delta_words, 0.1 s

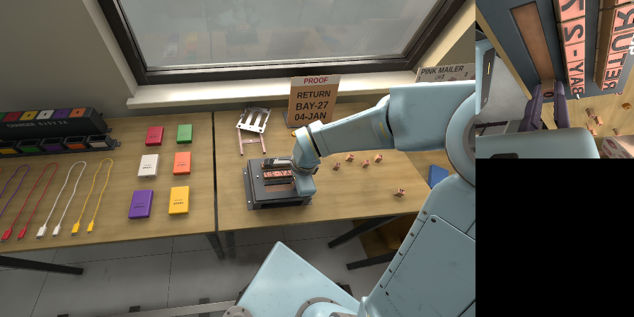R 179 544 291, 1 100 0, -9 0 100, 18. Base. Camera 627, 0 82 57, 100 0 0

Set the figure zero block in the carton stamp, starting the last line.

R right 0 open 10 B500500500
